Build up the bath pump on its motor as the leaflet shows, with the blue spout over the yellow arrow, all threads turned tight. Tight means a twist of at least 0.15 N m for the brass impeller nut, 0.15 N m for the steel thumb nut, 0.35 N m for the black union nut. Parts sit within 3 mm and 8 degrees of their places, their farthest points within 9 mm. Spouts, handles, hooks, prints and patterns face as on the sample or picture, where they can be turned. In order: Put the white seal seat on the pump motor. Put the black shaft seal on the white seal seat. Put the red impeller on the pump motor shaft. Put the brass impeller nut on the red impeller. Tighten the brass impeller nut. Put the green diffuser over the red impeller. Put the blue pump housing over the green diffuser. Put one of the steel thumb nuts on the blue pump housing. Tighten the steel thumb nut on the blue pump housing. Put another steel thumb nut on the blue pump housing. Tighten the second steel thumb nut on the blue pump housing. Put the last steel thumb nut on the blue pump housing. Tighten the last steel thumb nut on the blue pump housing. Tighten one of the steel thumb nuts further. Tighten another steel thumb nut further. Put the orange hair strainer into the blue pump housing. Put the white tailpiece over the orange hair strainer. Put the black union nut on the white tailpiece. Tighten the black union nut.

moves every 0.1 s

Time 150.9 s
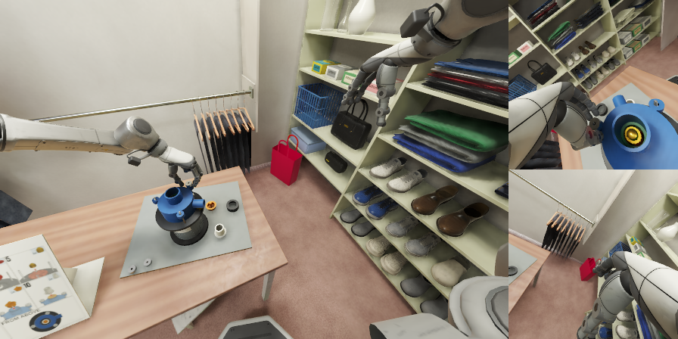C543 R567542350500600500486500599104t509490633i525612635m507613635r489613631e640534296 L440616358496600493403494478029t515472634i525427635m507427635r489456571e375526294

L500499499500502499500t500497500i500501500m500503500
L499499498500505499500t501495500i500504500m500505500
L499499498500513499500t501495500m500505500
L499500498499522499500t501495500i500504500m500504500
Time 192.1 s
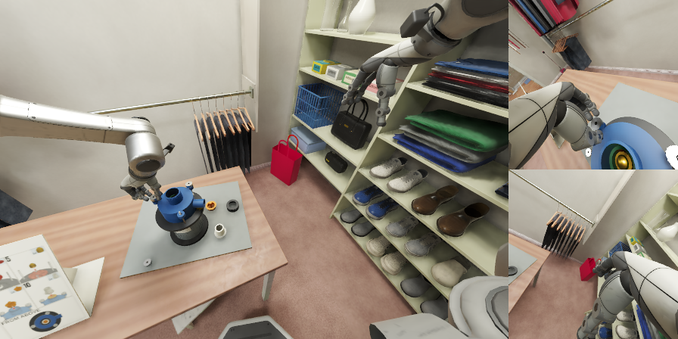C543 R567542350500600500486500599104t509490633i525612635m507613635r489613631e640534296 L415615342508600501599492493028t515471634i526427635m507427636r489455564e379518294

L499500499495444500500r500501506
L499500499496444500500r500501504
L499500499496444499500r500500503
L499500499496445499500e501519507
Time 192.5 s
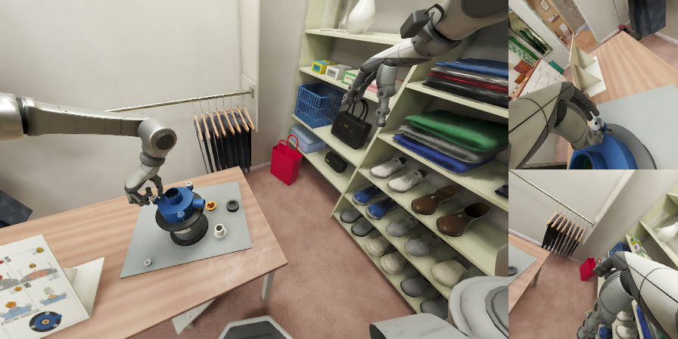C543 R567542350500600500486500599104t509490633i525612635m507613635r489613631e640534296 L415615341508600501574494567028t515472634i526427635m507427635r489457570e382525301

L498500499495445499500r500500501
L499500499496445499500
L499500499496445499500
L498500499496444499500e482515486
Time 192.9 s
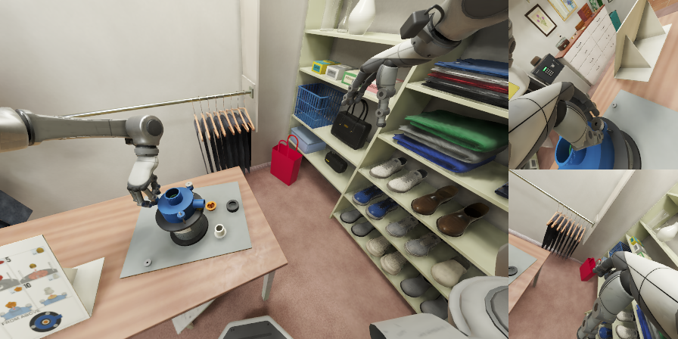C543 R567542350500600500486500599104t509490633i525612635m507613635r489613631e640534296 L415616341507600500505499600028t515471634i526427635m507427635r489456571e379532299

L498500499496444499500
L498499499497444499500
L498499498497444499500
L498500498497444499500e472501464
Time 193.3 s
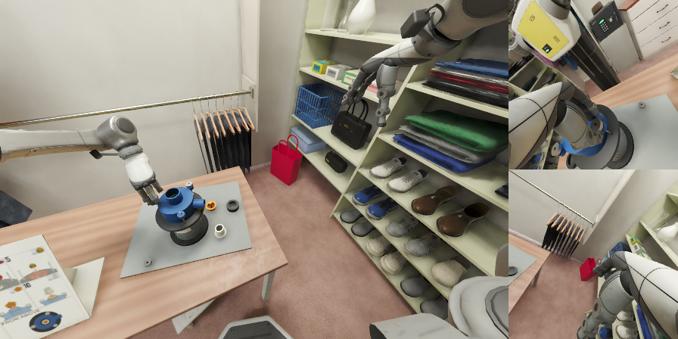C543 R567542350500600500486500599104t509490633i525612635m507613635r489613631e640534296 L414616341507600500432505573028t515472634i526427635m507427635r489456571e369536289

L499500498497444498500
L500499499497444499500
L500499499497444499500
L501499499497444499500e482488459
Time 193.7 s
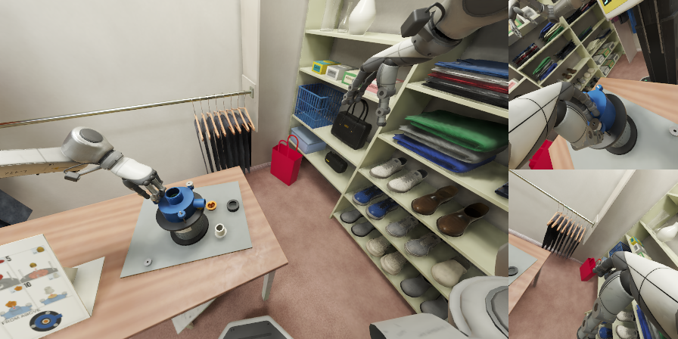C543 R568541350500600500486500599104t509490633i525612635m507613635r489613631e641534296 L415615341507600500400507503027t515471634i526427635m507429635r489456571e359533272

L501500499496444499500m499497501
L501498499497448499500m500499500
L501498498499466499500
hold
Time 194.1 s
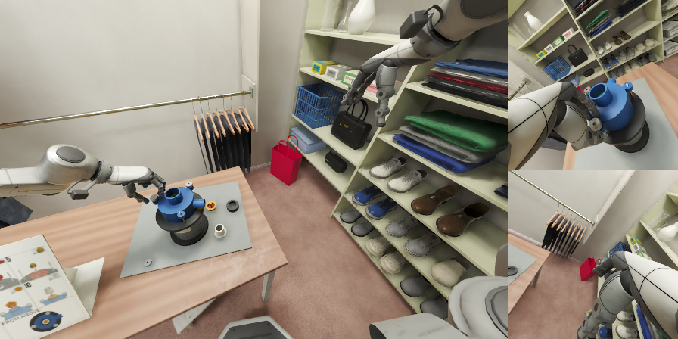C543 R567542351500600500486500599104t509490633i525612635m507613635r489613631e640534296 L415616341508600500421507439029t515471634i526427635m507426635r489456571e355527260

L500499499501498500500
hold
hold
L500500498500502500500t500498500i500502500m500501500
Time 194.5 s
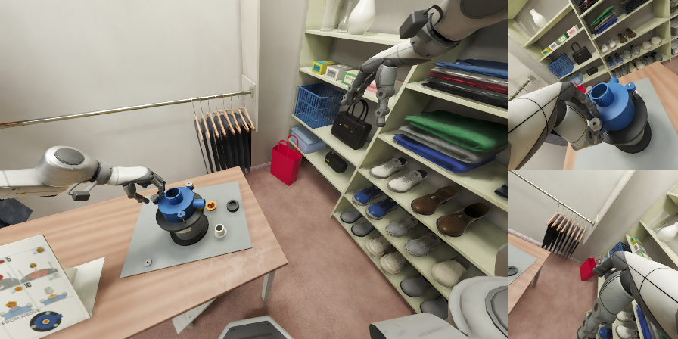C543 R567542351500600500486500599104t509490633i525612635m507613635r489613631e640534296 L415616341509600501423507437029t515471634i526427635m507427635r489456571e355527259

L500500498500505500500t501495500i500505500m500505500
L500500499501513500500i500505500
L500499499502522501500t501496500i500505500m500505500
L499500499503536501500t500497499i499502499m500502499
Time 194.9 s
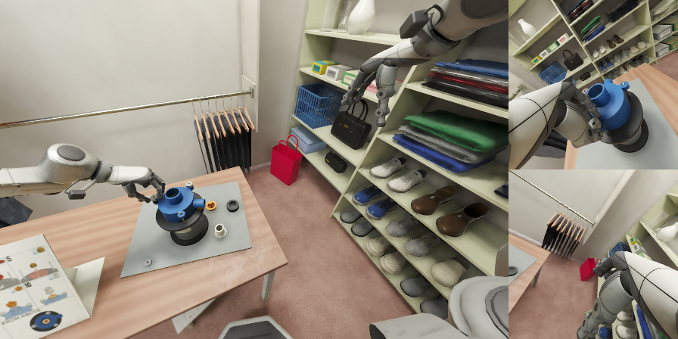C543 R567542351500600500486500599104t509490633i525612635m507613635r489613631e640534296 L414616341508600501413508452020t516467634i526432635m507430636r489456571e355529262

L499500499504548501500t501484494i499507497m500507496r500500498
L499500499504554500500t503472489i498513495m499513494r500500497e517514543
L500499500504555500500t504466484i498517494m499518492r500500497
L501498500504556501500t504464482i497518493m499519491r500500497
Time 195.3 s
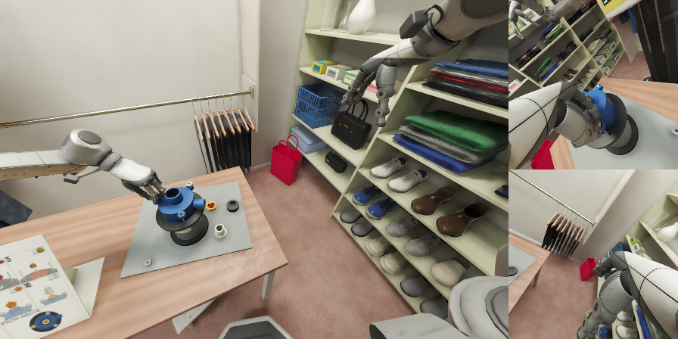C543 R567542350500600500486500599104t509490633i525612635m507613635r489613631e641534296 L414616341509600501403508522014t516463633i526435634m506431635r489456569e360535276

L501498500504555501500t504462481i497519492m499521490r500500497
L502498499504555501500t504464482i497517493m499520491r500500497e531501543
L502498499505556502500t503467484i497515494m500518492r500500497
L503498499505556502500t502471487i497509497m501514494r500499497
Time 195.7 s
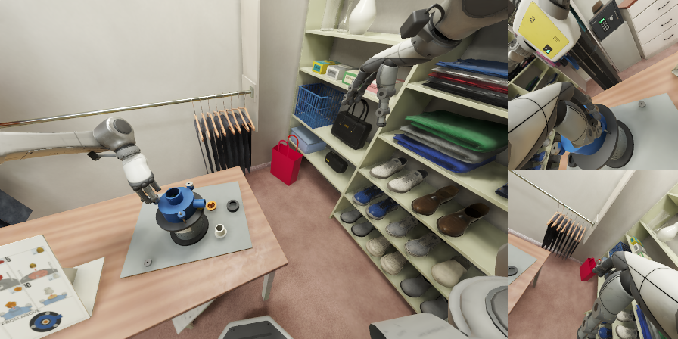C543 R568542350500600500486500599104t509490633i525612635m507613635r489613631e641534296 L414616341509600501447504585011t516463633i526439633m505432635r489456565e371535291

L503498499505556502500t501477491i498505499m501512496r500499497
L503498498504555502500t501481493i498503499m500509496r500499497e526487523
L503498498504556502500t500485495i499502499m501507497
L503498498505556501500t500489497i499500500m501505498r500499498
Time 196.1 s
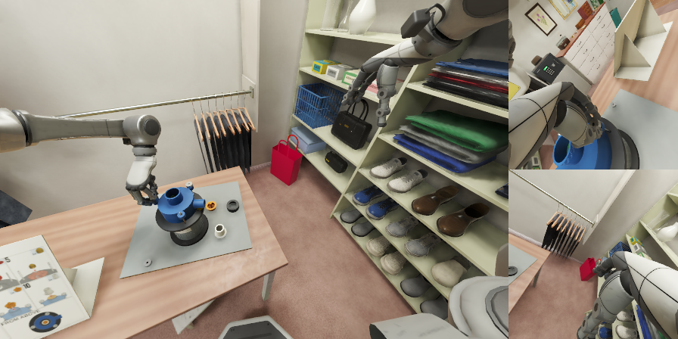C543 R568542350500600500486500599104t509490633i525612635m507613635r489613631e641534295 L414616342509600501523497597014t516465634i525437634m506433634r489455562e380531299

L503498497505556501500t499491498i500499501m501503499
L503499496505556501500t499488496i499501500m500504498r499498499e508480501
L502499497505556501500t500485495i499503499m500505498
L502498497505556501500t500486496m500504499
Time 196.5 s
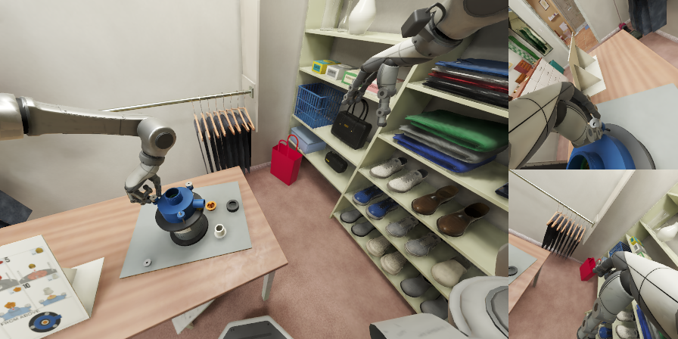C543 R568542350500600500486500599104t509490633i525612635m507613635r489613631e640534295 L414616342509600500585492551016t516466634i525435635m507432634r489453560e382523300

L501498496506556501500t500482494i499505498m500506498
L501498496506556500500t501478492i499508497m499509497
L500499496505556500500t501478492e481486475
L500498496505555500500t501477492i498509498m499511497e478487470
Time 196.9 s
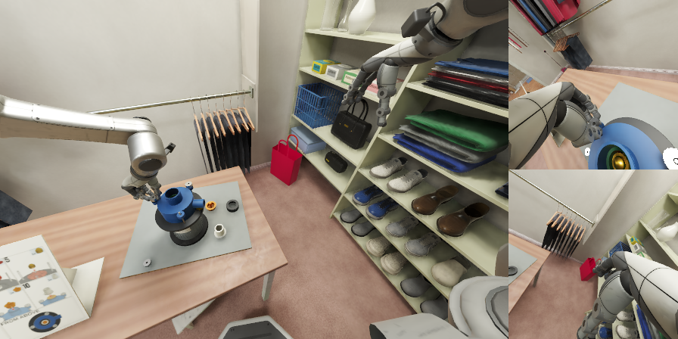C543 R567542350500600500486500599104t509490633i525612635m507613635r489613631e640534296 L415616342508600500596492475015t516465634i526435634m507432634r488453560e377517292

L499498495505556500500t501477492e473492463
L499499495505556499500t501477491e470495457
L498499495505556499500t500481493i499508497m500509496e471497454
L498499496505556499500t499486495i499506497m500507497e473500454
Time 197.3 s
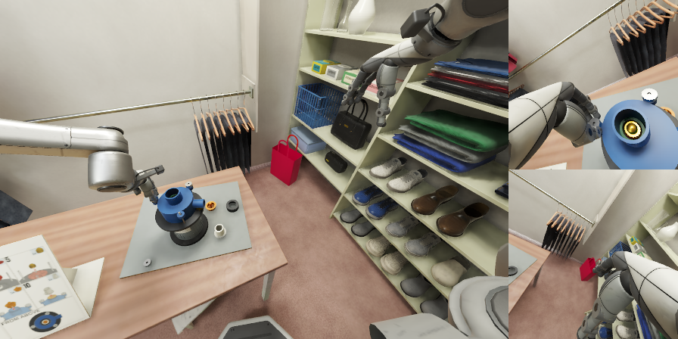C543 R567542350500600500486500599104t509490633i525612635m507613635r489613631e640534296 L415616342507600500558496419015t516464634i525435635m507432635r488453560e366514276

L498499496505552499500t499489496i499504498m500505498e480498461
L498498497504533498500t499491497i499503499m500505499
L498498498502514498500t499488496i499506498m500507498
Lt500481494i498510497m499511496
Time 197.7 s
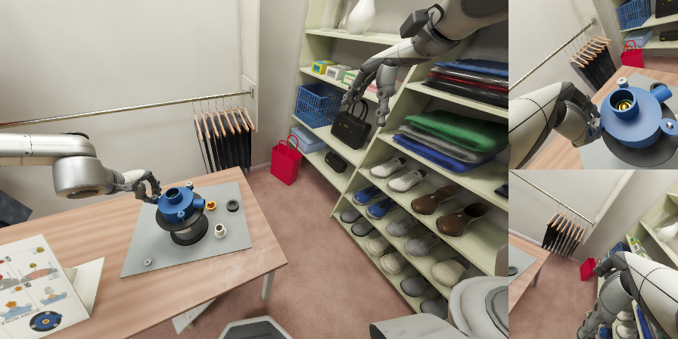C543 R567542351500600500486500599104t509490633i525612635m507613635r489613631e640534296 L415616342507600500502500400016t516464633i526434635m507431635r488453560e361514267

Lt500479492i498511496m499512495
L499499498501499499500t500484495i499508498m499509497
L498499498501498499500t500495498i500502499m500503499
L498499498500496499500t500501500i500499500m501499500
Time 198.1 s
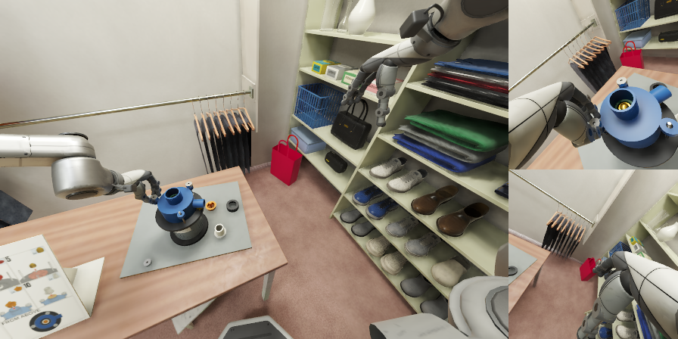C543 R567542351500600500486500599104t509490633i525612635m507613635r489613631e640534296 L415616342508600501502501400015t516464634i526434635m507431635r488453560e361514266

L499499498499494499500i500498500
L499499498499489499500t500501500m500499500
L499499498498472499500t500501500i500499500m500499500
L500499499496454499500t500503500i500497500m500497500e518501535
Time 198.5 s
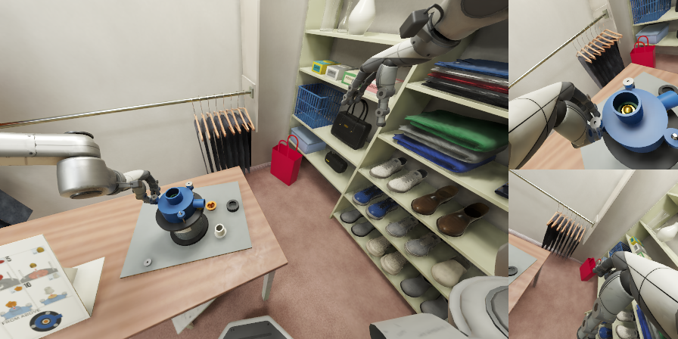C543 R567542351500600500486500599104t509490633i525612635m507613635r489613631e640534296 L415616342508600500522499403020t516466634i526431635m507429635r488453560e362515269

L501499499496445500500t499504500i499496500m500496500
L502499500495443500500t500503500m500497500
L501499499495443500500i499497500m499500500r500501502
L500499499495443500500t500501500i500499500r500502505e531508542
